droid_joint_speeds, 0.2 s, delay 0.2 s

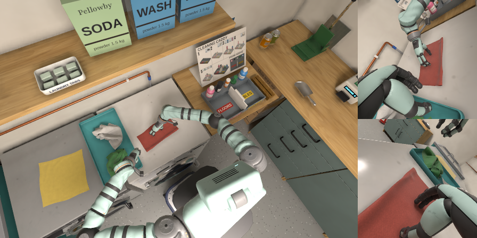R joints 62 25 -58 60 113 -69 -40, 529 -20 16, 0 2 -100, 0 100 2, 51, tips 12 7 104, 18 71 105, 3 71 105. L joints 62 75 -65 124 82 -54 37, 430 175 142, 0 0 -100, -69 72 0, 30, tips 13 -18 105, 18 -61 105, 3 -61 105. Torso joints 303. Base. Camera 143 163 1234, 28 -27 -92, -60 -80 4

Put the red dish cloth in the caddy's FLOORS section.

[0.00, -0.02, 0.00, -0.04, 0.00, 0.00, -0.03, 0.36, 0.000, 0.000, 0.000, 0.000, 0.000, 0.000, 0.000, 0.000, 0.000, 0.00, -0.01, 0.00, -0.01, 0.01, 0.00, -0.01, 0.62, 0.000, 0.000, 0.000, 0.000, 0.000, 0.000, 0.000, 0.000, 0.000, 0.000, 0.000, 0.000, 0.00]
